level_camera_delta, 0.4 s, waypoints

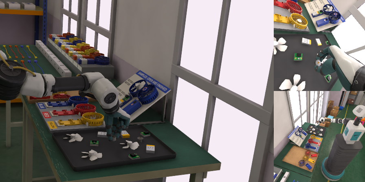R -37 586 1385, 0 100 -1, 45 1 89, 18, tips 15 30 124, 24 63 126, 6 64 125, -9 40 60, -21 40 55. Base. Camera 645, 3 28 96, 100 -9 0

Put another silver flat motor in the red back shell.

R460492599500500500485t501508498i499495499m500496499r500501498l500501497 B500500500
